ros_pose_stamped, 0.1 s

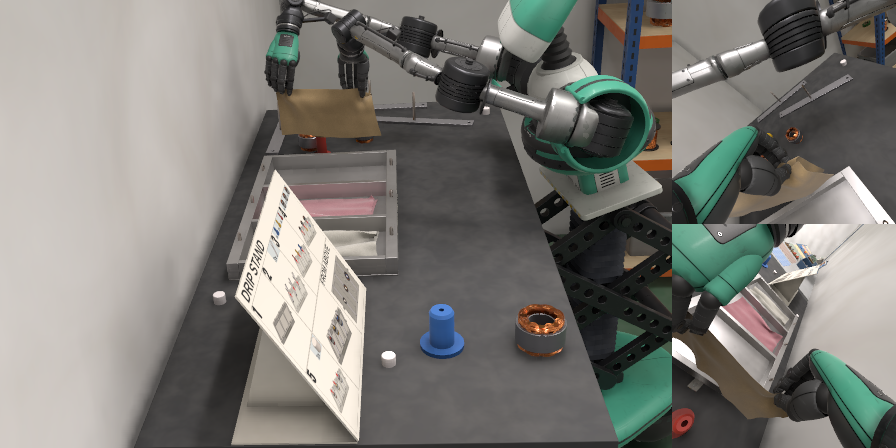R 681 -297 215, 17 -3 -98, 20 98 0, 0, tips 15 40 124, 21 51 126, 3 49 125, -13 47 122, -28 48 109. L 498 -252 198, 0 0 -100, 20 98 0, 0, tips 16 -49 121, 19 -62 126, 3 -56 125, -13 -52 122, -28 -54 109. Base. Camera 769 1659 845, -8 -88 -46, -99 13 -7
right_pose: {position: {x: 0.6806, y: -0.2975, z: 0.2155}, orientation: {x: 0.102, y: 0.991, z: -0.007, w: 0.086}}
right_gripper: {position: 0.0000}
right_thumb: {thumb_x: 0.0149, thumb_y: 0.0402, thumb_z: 0.1243}
right_index: {index_x: 0.0214, index_y: 0.0509, index_z: 0.1258}
right_middle: {middle_x: 0.0031, middle_y: 0.0491, middle_z: 0.1253}
right_ring: {ring_x: -0.0127, ring_y: 0.0467, ring_z: 0.1218}
right_little: {little_x: -0.0276, little_y: 0.0484, little_z: 0.1095}
left_pose: {position: {x: 0.4982, y: -0.2516, z: 0.1983}, orientation: {x: 0.102, y: 0.995, z: -0.002, w: 0.003}}
left_gripper: {position: 0.0000}
left_thumb: {thumb_x: 0.0158, thumb_y: -0.0486, thumb_z: 0.1210}
left_index: {index_x: 0.0191, index_y: -0.0617, index_z: 0.1263}
left_middle: {middle_x: 0.0031, middle_y: -0.0560, middle_z: 0.1253}
left_ring: {ring_x: -0.0126, ring_y: -0.0522, ring_z: 0.1219}
left_little: {little_x: -0.0276, little_y: -0.0539, little_z: 0.1092}
base: {forward: 0.0000, left: 0.0000, turn_left: 0.000}

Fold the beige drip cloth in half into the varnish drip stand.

right_pose: {position: {x: 0.6807, y: -0.2975, z: 0.2155}, orientation: {x: 0.102, y: 0.991, z: -0.007, w: 0.087}}
right_thumb: {thumb_x: 0.0201, thumb_y: 0.0747, thumb_z: 0.1059}
right_index: {index_x: 0.0195, index_y: 0.0309, index_z: 0.1164}
right_middle: {middle_x: 0.0048, middle_y: 0.0396, middle_z: 0.1199}
right_little: {little_x: -0.0277, little_y: 0.0493, little_z: 0.1094}
left_pose: {position: {x: 0.4981, y: -0.2516, z: 0.1983}, orientation: {x: 0.102, y: 0.995, z: -0.002, w: 0.003}}
left_thumb: {thumb_x: 0.0195, thumb_y: -0.0720, thumb_z: 0.1078}
left_index: {index_x: 0.0195, index_y: -0.0389, index_z: 0.1171}
left_middle: {middle_x: 0.0043, middle_y: -0.0475, middle_z: 0.1211}
left_ring: {ring_x: -0.0126, ring_y: -0.0529, ring_z: 0.1219}
left_little: {little_x: -0.0275, little_y: -0.0538, little_z: 0.1091}
base: {forward: 0.0002, left: 0.0001, turn_left: 0.000}
